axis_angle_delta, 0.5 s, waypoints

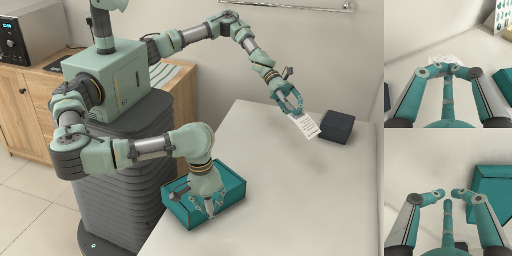R 566 -302 141, 15 4 -99, -54 84 -4, 14, tips 0 -15 146, 13 8 147, -13 7 147. L 673 185 207, 71 -59 -37, -35 -76 54, 0, tips 0 6 146, 6 -3 146, -8 -4 148. Base. Camera 831 -889 848, -39 73 -56, 89 45 -3

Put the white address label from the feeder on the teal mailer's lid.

right position: 0.0 0.0 0.0; rotation: -0.22 -0.97 0.06 0.1; thumb: 0.0 0.0 0.0; index: 0.0 0.0 0.0; middle: 0.0 0.0 0.0
left position: -5.0 -20.0 1.9; rotation: 0.03 0.05 -1.00 14.8; thumb: 0.0 -0.6 -0.3; index: -0.8 0.5 -0.5; middle: 1.2 0.7 -0.7
base: 0.0 0.0 0.0
